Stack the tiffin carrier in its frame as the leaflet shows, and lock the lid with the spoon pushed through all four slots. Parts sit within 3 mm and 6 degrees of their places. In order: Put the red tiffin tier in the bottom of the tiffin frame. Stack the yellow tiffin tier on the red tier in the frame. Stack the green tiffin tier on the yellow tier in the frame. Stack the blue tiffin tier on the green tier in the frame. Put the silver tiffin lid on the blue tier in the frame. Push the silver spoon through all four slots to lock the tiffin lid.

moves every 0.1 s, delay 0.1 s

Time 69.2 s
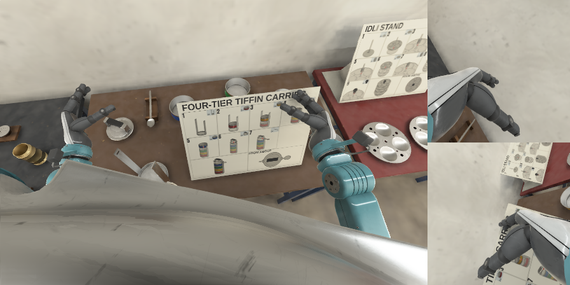C564 R553596331429489570560542568096t515488623i521606624m504606625e582603210 L423600335558483580580497441096t515512623i521394624m504394625e415591214

hold
R501496500500499498500t500506501i500494501m500494500 L497494499499500502500
R504490500501498495500t500511501i500489501m500488500 L493484497498501504500
R508483501501496491500t500511501i500488501m500488500 L491479495498501506500
R513476501501494487500t500512500i500488500m500488500 L491481494498501506500
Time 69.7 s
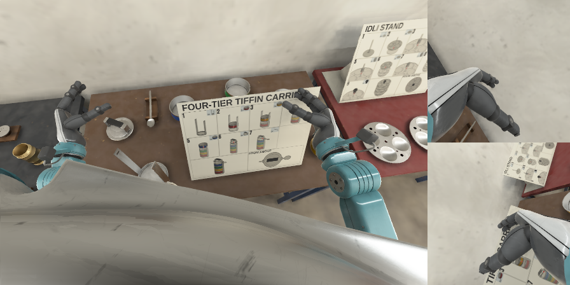C564 R554593331426493567561537570083t515498624i521595626m504596625e587602211 L420595334560488579580500440096t515512623i521394624m504394625e413588212

R515473502501494486500t500512500i500489500m500488500 L494487495
R515475501501494487500t500512500i500489500m500488500 L497494498
R511481501501495489500t500512500i500489500m500488500
R507487501501496492500t500511500i500489500m500488500
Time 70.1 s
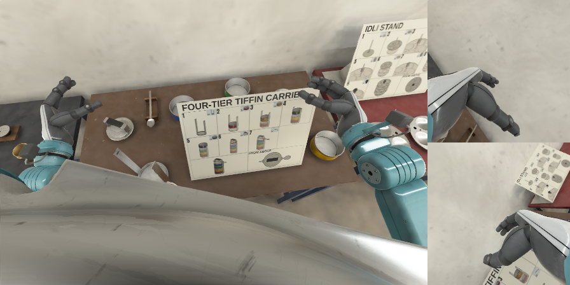C564 R560583331421507561560525576055t515512624i521581626m504581625e603594216 L419592333560491579580502439096t515512623i521394624m504394625e411586210

R504493501501498496500t500510500i500488500m500488500
R502497500t500509500i500487500m500488500
Rt500509500i500492500m500490500
Rt500510500i500494500m500495500
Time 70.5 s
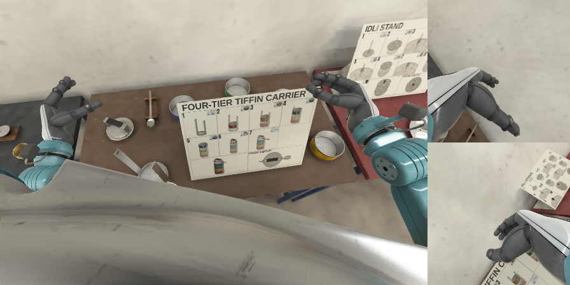C564 R561581331420509560560522577029t515523625i521567626m504567626e606592217 L419592333560491579580502439096t515512623i521394624m504394625e412586210

R500500500t500502499i500496499
Rt501511497i500489497m500495498
Rt500501500i500499500m500499500
Rt500508499i500496499m500498499 B500499501
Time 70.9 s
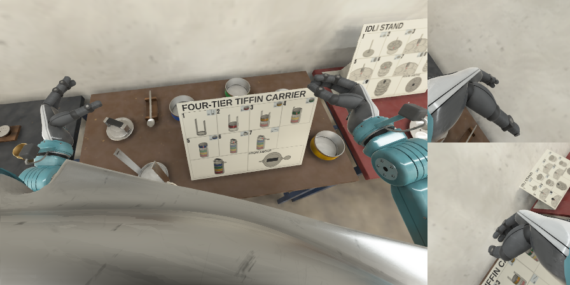C564 R561581331420509560560522577013t516532623i521559624m504562624e606592217 L419592333560491579580502440096t515512623i521394624m504394625e412586210

Rt499497501i500504501m500501501 B500494504
R500500500t500501500i500499500m500499500 L501500500499500501500 B501484511
Rt500497501i500504501m500501501 B502472519
B503461526
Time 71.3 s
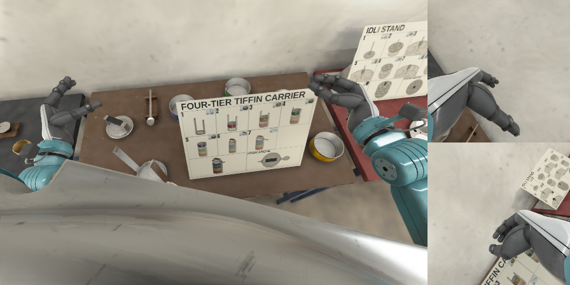C564 R561581331420509560560522577015t515532624i521561625m504563625e607593217 L419592333561492579580502439096t515512623i521394624m504394625e413586210

B504453532
Ri500501500 B505446537
B506441540
B507437543
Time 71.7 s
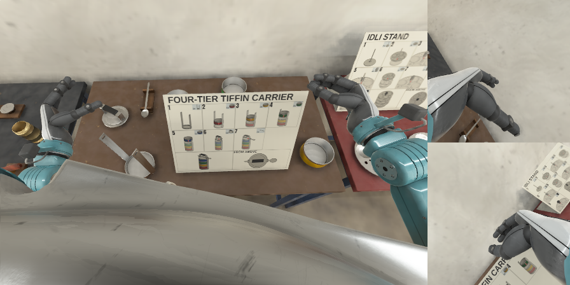C564 R561581331420509560560522577018t515530624i521563625m504563626e606592217 L419592333560492579580502439096t515512623i521394624m504394625e412586210

B507435544
B506435544
B506438543
L499500500 B506442540
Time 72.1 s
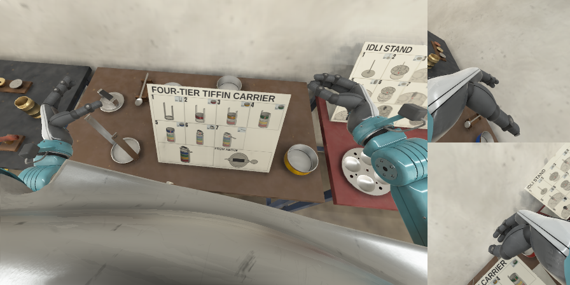C564 R561581331420509560560522577018t515530624i521563625m504563626e606592218 L419592333560492579580502439096t515512623i521394624m504394625e411586210

B505448536
B504455531
B503464525
B502474518
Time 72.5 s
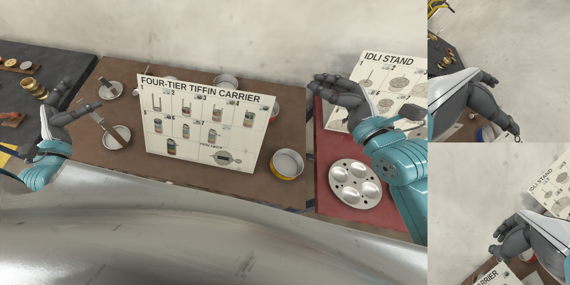C564 R561581331420509560560522577018t515530624i521563625m504563626e605592218 L418591333560492579580502440096t515512623i521394624m504394625e411586210

B501485510
hold
hold
R499504503500498496500 B500500500
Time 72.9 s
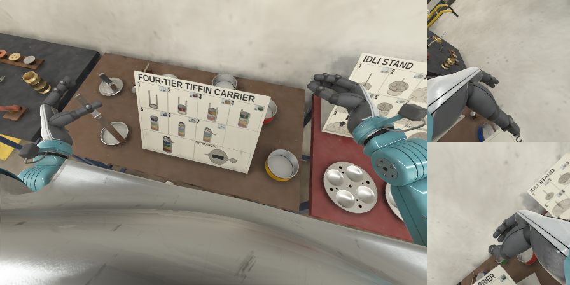C564 R561581331420509560560522577018t515530624i521563625m504563626e606592217 L419592333560492579580502440096t515512623i521394624m504394625e412586210

R501510506501497493500
R504516510501495489500
R503520512501494486500
R502521514501493484500
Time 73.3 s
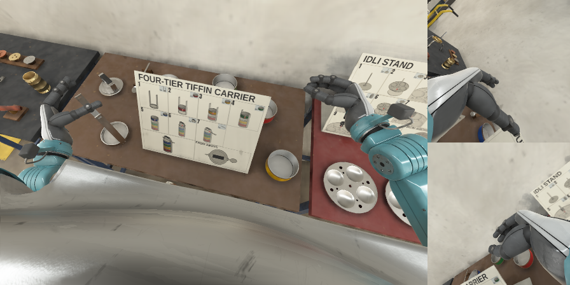C564 R561588335419520554557512581018t515530624i521563625m504563626e611589222 L419592333560492579580502440096t515512623i521394624m504394625e412586210

R502523515501493483500
R503524515501492483500
R503524514502492483500
R503524514502493483500
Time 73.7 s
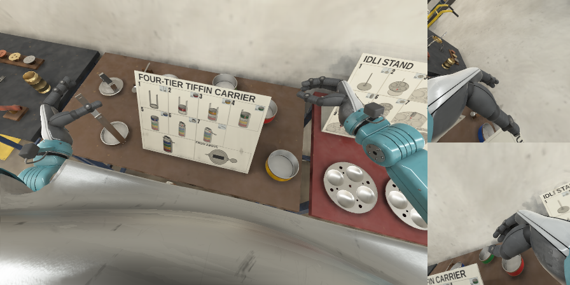C564 R562598341420539546549497587018t515530624i521563625m504563626e616583230 L419592333560492579580502440096t515512623i521394624m504394625e412586210

R501525514501493483500
R500526514501493483500
R500527515501492483500
R499529515501492483500
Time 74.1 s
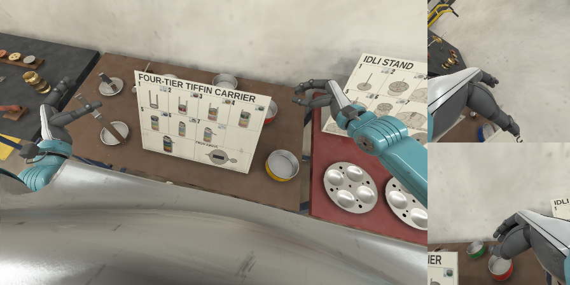C564 R563609346427555540539486591018t515530624i521563625m504563626e618580237 L419592333560492579580502440096t515512623i521394624m504394625e412586210

R499530515501493483500
R497532514501493483500
R496533514502493483500
R496534514502492483500
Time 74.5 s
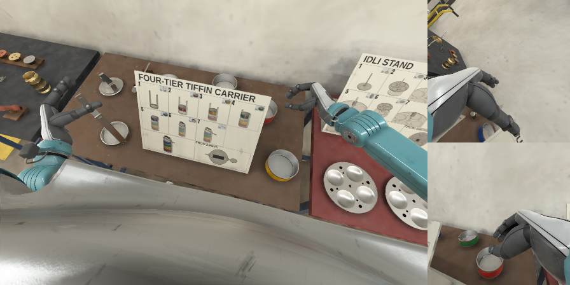C564 R562624352440573533521475594018t515530624i521563625m504563626e615579250 L419592333560492579580502440096t515512623i521394624m504394625e412586210

R495535513501492483500
R494535512501493483500
R492536510501493483500
R490534507501494484500
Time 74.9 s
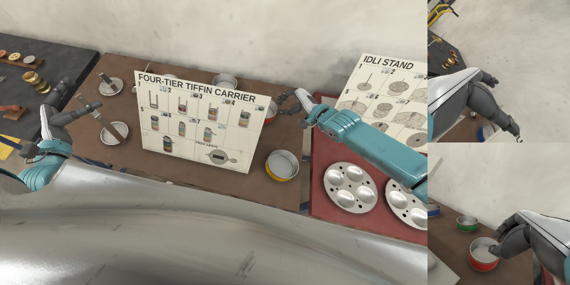C564 R560640357456585528503470595018t515530624i521563625m504563626e608580260 L419592333560492579580502440096t515512623i521394624m504394625e412586210

R489530505501494486500
R491523502501496490500
R495514501501498493500
R497508499500499497500
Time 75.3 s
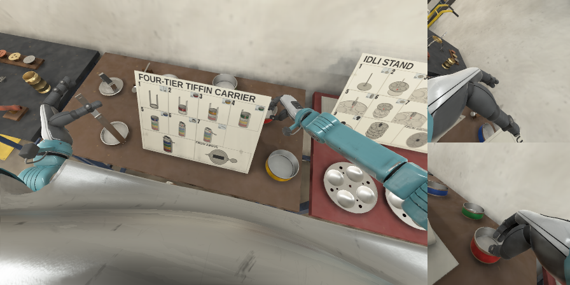C564 R557650358468591527493469595018t515530624i521563625m504563626e601584263 L419592333560492579580502440096t515512623i521394624m504394625e412586210

R499504500500499499500
hold
hold
hold
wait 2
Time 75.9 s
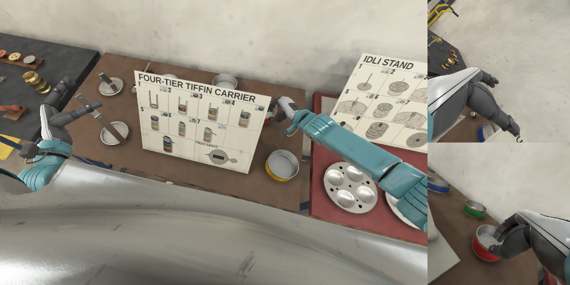C564 R557651359468591527491469595018t515530624i521563625m504563626e601584264 L419592333560492579580502440096t515512623i521394624m504394625e412586210

R498507500
R497515501
R498521501
R499521500
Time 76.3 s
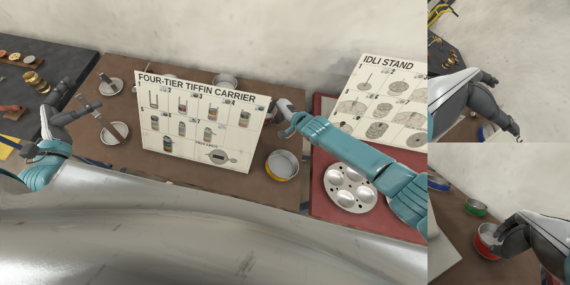C564 R556656359468591527491469595018t515530624i521563625m504563626e597585265 L419592333560492579580502439096t515512623i521394624m504394625e412586210

R500518500
R500513500
R500507500
hold
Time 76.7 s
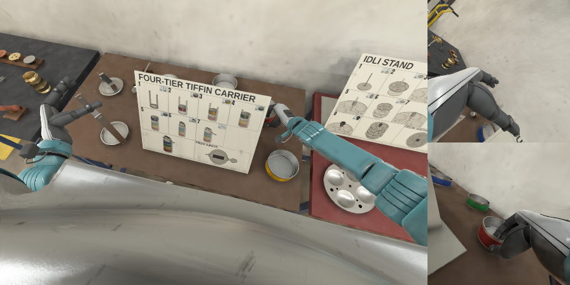C564 R556662359468591527491469595018t515530624i521563625m504563626e593587266 L419592333560492579580502440096t515512623i521394624m504394625e412586210

hold
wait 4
Rt500505500i500496500m500494500
hold
Rt500505500i500496500m500494500
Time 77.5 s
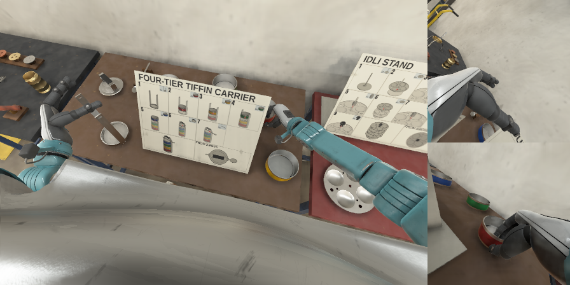C564 R556662359468591527491469595012t515533624i521561625m504559626e593587266 L419592333560492579580502440096t515512623i521394624m504394625e412586210

Rt500505500i500495500m500494499
Rt500504500m500494500
Rt500504500i500495500m500494500
Rt499500500i500495500
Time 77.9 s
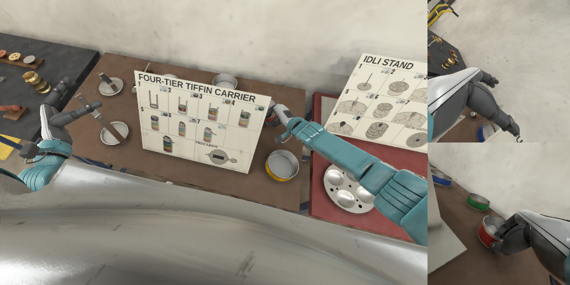C564 R556662359468591527491469595002t515537625i521556625m504553626e593587266 L419592333560492579580502439096t515512623i521394624m504394625e412586210

Ri500495500m500500499
Rt500505498i500498499m500497498
Rt501512496i499496497m500496497
R500495500t502518494i499492496m500493497
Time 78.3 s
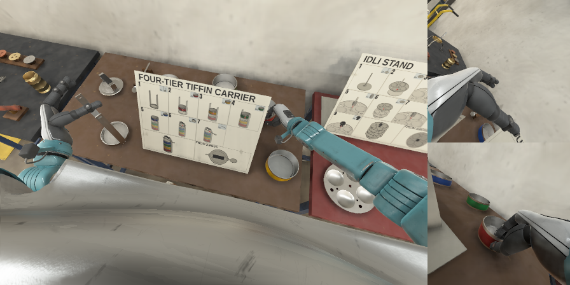C564 R556662359468591527491469595000t515538624i521553625m504553625e593587266 L419592333560492579580502439096t515512623i521394624m504394625e412586210

R499484500t502518494i499491496
R500471500t502516494m501493497
R501460499500501500500i499489495e525489491
R501451500t501515494e528484493
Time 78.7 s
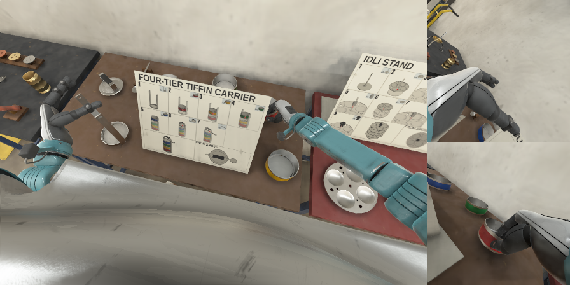C564 R556651359469591527492469595000t516540624i521554625m504552626e600584263 L419592333560492579580502439096t515512623i521394624m504394625e412586210

R500447500e527480496
R500445499e525478498
R500444498500501500500e522478499
R499445498e519478500
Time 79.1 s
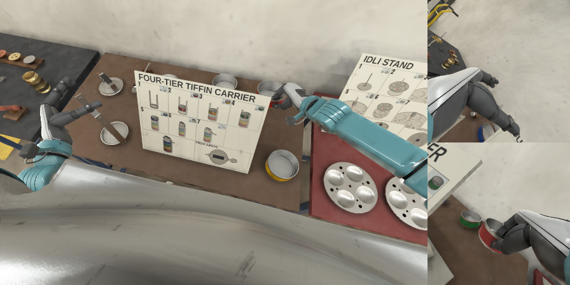C564 R556632358469591527493469595000t516540624i520554625m504552626e608578262 L419592333560492579580502439096t515512623i521394624m504394625e412586210

R497445498500501500500e516478502
R495445496500501500500e513479503
R492446494500502500500e511481503
R487449490500503500500e506486505
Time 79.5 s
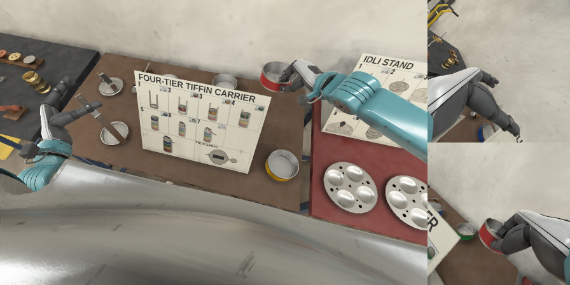C564 R554606356470591528495469595000t516540624i520554625m504552626e616567263 L419592333560492579580502439096t515512623i521394624m504394625e412586210

R480452486500505500500e501491507
R477456484500506500500e497493510
R477460484500506500500
R481468487500505500500
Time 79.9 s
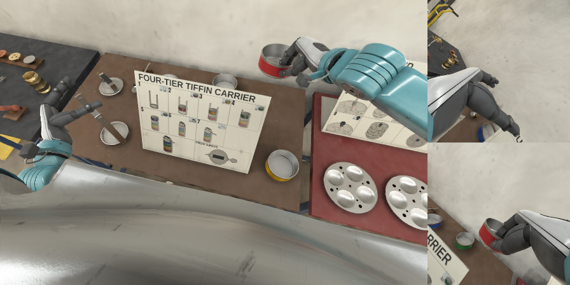C564 R547589351472591530502469595000t516540624i520554625m504552626e616564266 L419592333560492579580502440096t515512623i521394624m504394625e412586210

R486478491500504500500
R492487495t500514495
R496494498
R499497499
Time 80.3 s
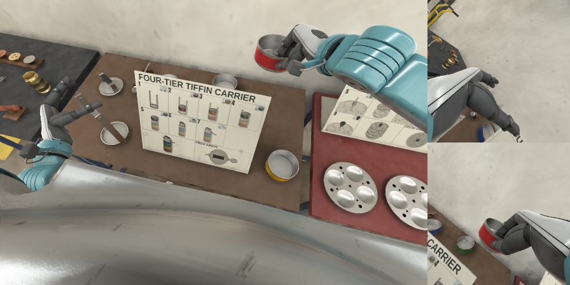C564 R542580348474591532506469595000t516540624i520554625m504552626e613563270 L419592333560492579580502440096t515512623i521394624m504394625e412586210

hold
hold
R500500500
hold
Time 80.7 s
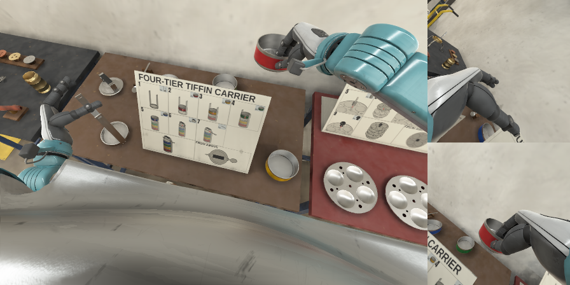C564 R542580347474591532506469595000t516540624i520554625m504552626e613563270 L419592333560492579580502440096t515512623i521394624m504394625e412586210

R500500500501501500500
B498504502
B495512505
Rt499515494 B492520508
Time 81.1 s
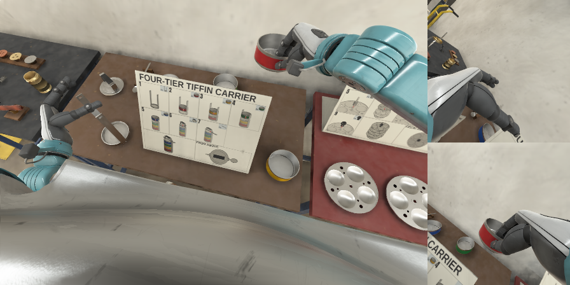C564 R541580347474591532507468595000t516540624i520554625m504552626e612563270 L418591333560492579580502440096t515512623i521394624m504394625e411586210

B489528511
B486536514
B483543517
B481548519
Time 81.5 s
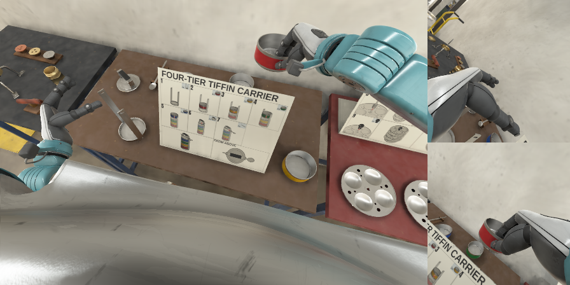C564 R542580347474591532507468595000t515540624i520554625m504552626e615563270 L418592333560492579580502440096t515512623i521394624m504394625e414586211

B478553521
B476557523
B475561524
B475563525
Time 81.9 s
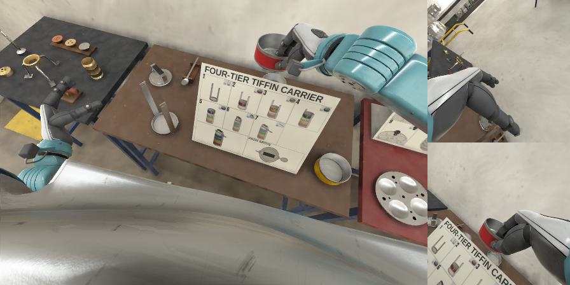C564 R542580347474591532507468595000t515540624i520554625m504552626e617563270 L419592333560492579580502440096t515512623i521394624m504394625e415586211

B474563525
B474563525
B475562525
B476560524
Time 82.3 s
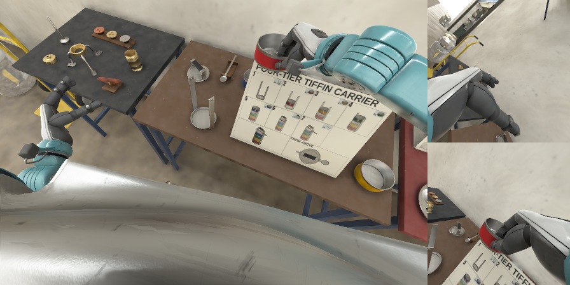C564 R542580347474591532507468595000t515540624i520554625m504552626e613563270 L419592333560492579580502439096t515512623i521394624m504394625e412586210

B477556522
B478552521
B480547519
B483541516
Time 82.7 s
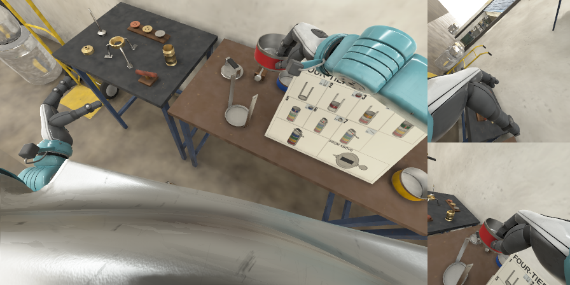C564 R542580347474591532507468595000t515540624i520554625m504552626e613563270 L419592333560492579580502439096t515512623i521394624m504394625e412586210

B487534513
B490527511
B493519508
B496511504
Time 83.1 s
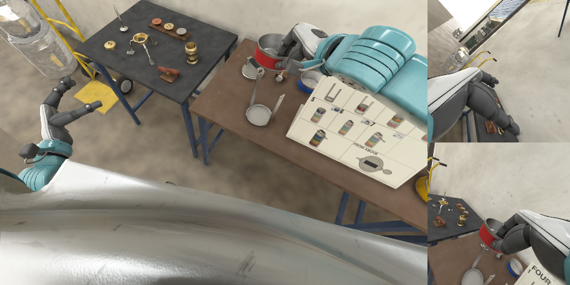C564 R542580347474591532507468595000t515540624i520554625m504552626e613563270 L419592333560492579580502439096t515512623i521394624m504394625e412586210

hold
hold
R497510499500504500500
R491520497500508500500
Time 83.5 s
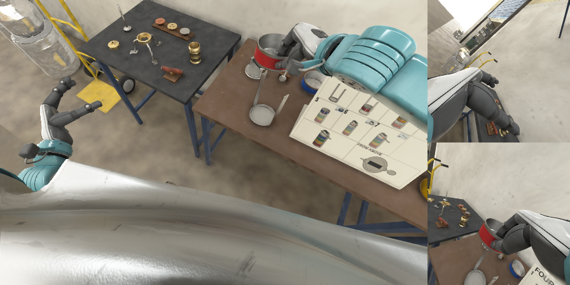C564 R541582347475591533509468594000t515540624i520554625m504552626e612564271 L418592333560492579580502439096t515512623i521394624m504394625e411586210

R484532495500512500500
R482540494500515500500
R481546493500517500500e467532502
R480548494501518500500e464531501
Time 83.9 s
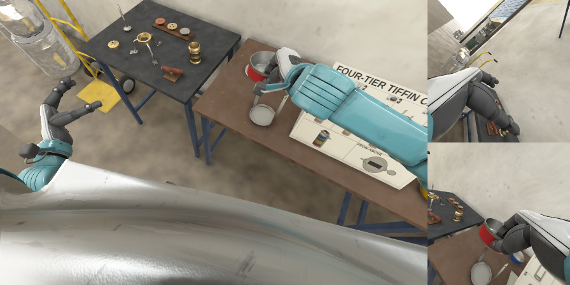C564 R535598345482591537528469591000t515540624i520554625m504552626e601576272 L419592333560492579580502440096t515512623i521394624m504394625e412586210

R481549495501517500500e462530498
R482550497500516500500t498514495i500489496e461528496
R484551498500516500500e460524496
R485551500500516500500e460520495
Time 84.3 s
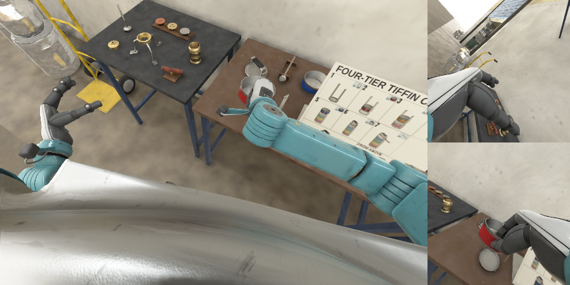C564 R528619344491591540550469581000t515540624i521554625m504552626e585588270 L419592333560492579580502440096t515512623i521394624m504394625e412586210

R488551502500515500500e460517495
R493551504500515500500e462513496
R502545508500514500500e468508498
R510536511500512500500e475503500
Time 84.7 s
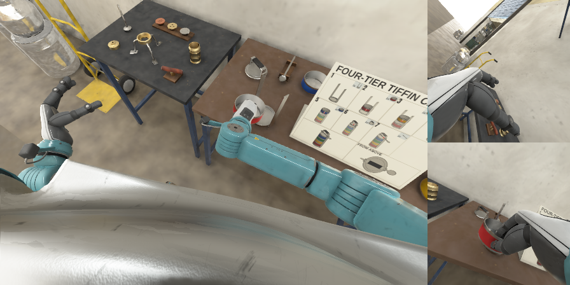C564 R525640346500591541566469568000t515540624i521554625m504552626e569593269 L419592333560492579580502440096t515512623i521394624m504394625e412586210

R513524511500509500500e485500502
R511513508501506500500
R507505505
R504501502500501500500
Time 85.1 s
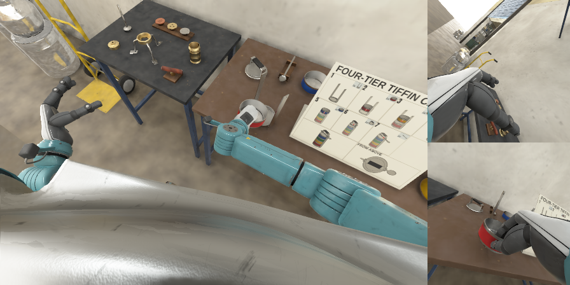C564 R529647350504591542572469562000t515540624i521554625m504552626e565593269 L419592333560492579580502440096t515512623i521394624m504394625e412586210

hold
R500500500
hold
hold
hold
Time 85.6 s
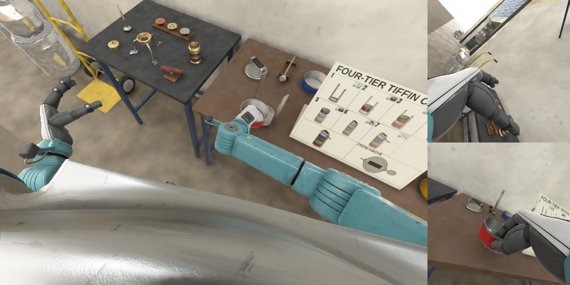C564 R530647350504591541573469561000t515540624i521554625m504552626e565593269 L419592333560492579580502440096t515512623i521394624m504394625e412586210

hold
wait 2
R499500500
hold
hold
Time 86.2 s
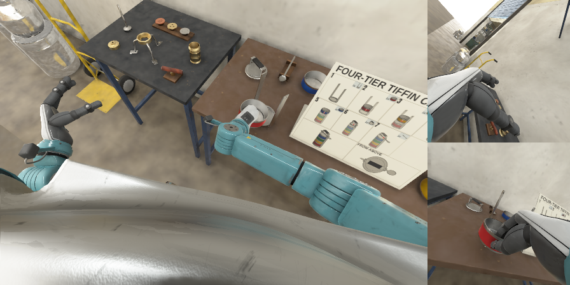C564 R530647350504591541573469561000t515540624i521554625m504552626e564593269 L419592333560492579580502439096t515512623i521394624m504394625e412586210

hold
R503505504502500497500
R507511508503500494500t500515494
R510514511504500493500e490495507
R512515512504500494500e490492510
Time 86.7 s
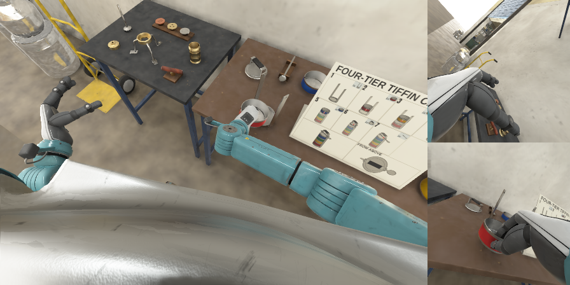C564 R532650352509590544571464561000t515540624i521554625m504552626e561592271 L419592333560492579580502440096t515512623i521394624m504394625e412586210

R515513513503500495500
R517510512502500496500
R519508512
R520507511
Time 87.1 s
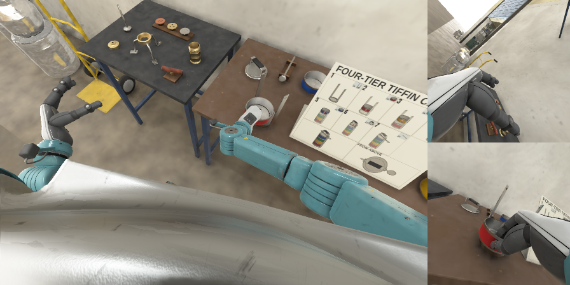C564 R538655357515587547568457559000t515540624i521554625m504552626e558590273 L419592333560492579580502440096t515512623i521394624m504394625e412586210

R517506510
R512504507
R506501504
R503500502
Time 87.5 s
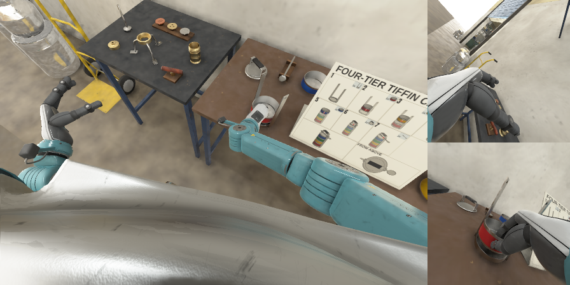C564 R544657361515587547568457559000t515540624i521554625m504552626e559589274 L419592333560492579580502440096t515512623i521394624m504394625e412586210

hold
R500500500
hold
hold
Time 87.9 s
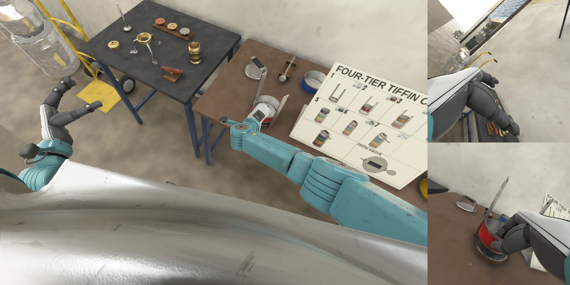C564 R545658362515587547568457559000t515540624i521554625m504552626e559589274 L419592333560492579580502439096t515512623i521394624m504394625e412586210

hold
R498500497
R496500495
R495501495
R496500496
hold
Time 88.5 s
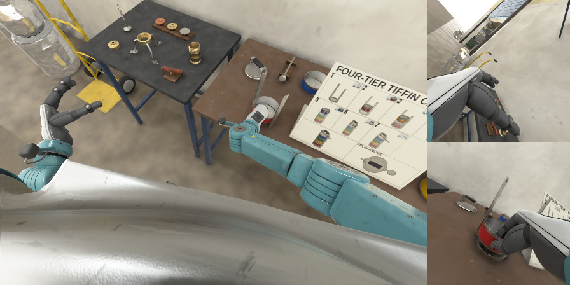C564 R543658360515587547568457559000t515540624i521554625m504552626e559590274 L419592333560492579580502439096t515512623i521394624m504394625e412586210

R499500499500500499500
hold
hold
hold
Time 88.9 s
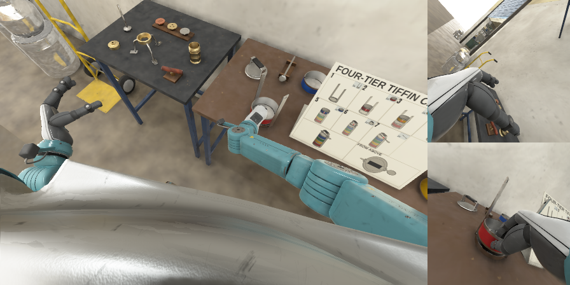C564 R543658359515587547568456559000t515540624i521554625m504552626e558590273 L419592333560492579580502439096t515512623i521394624m504394625e412586210

R500500500
R500501499501500500500
R500502499
R500503500
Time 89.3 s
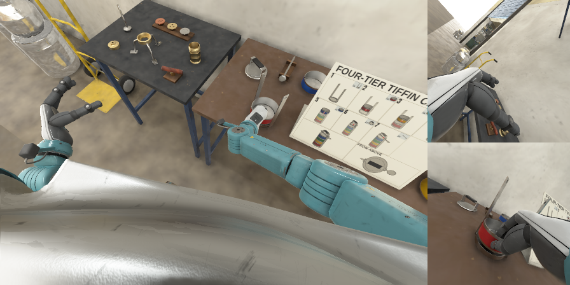C564 R543658359515587548568456559000t515540624i521554625m504552626e558590273 L419592333560492579580502439096t515512623i521394624m504394625e412586210

R500504500
R500504500t500511496i500492496m500495497
R500504500t500504499i500497499m500498499
Rt500499500i500501500m500501500
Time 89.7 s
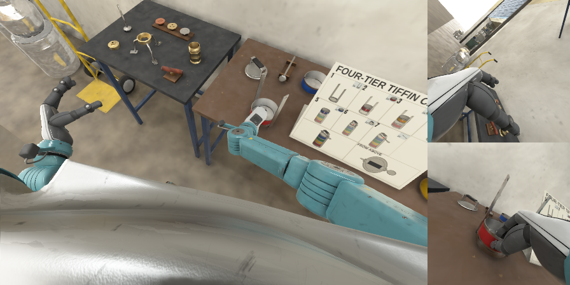C564 R543660359515586548568456559000t515540624i521554625m504552626e556590273 L419592333560492579580502440096t515512623i521394624m504394625e412586210

Rt500499500i499501500m500501500
Rt500498500i500502500m500502500
R500499500t500498500i500502500m500502500
Rt500495500i500505500m500507500
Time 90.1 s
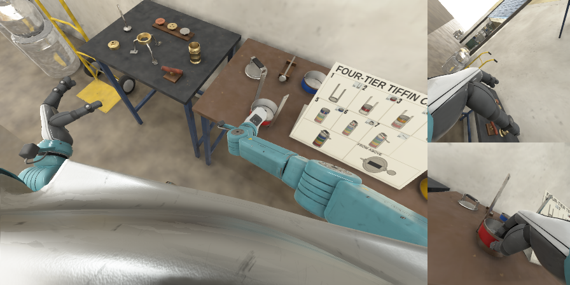C564 R543660359515586548568456559004t515537624i521557625m504555626e556590273 L419592333560492579580502440096t515512623i521394624m504394625e412586210

Rt500495500
Rt500497500i500503500m500505499
hold
hold
hold
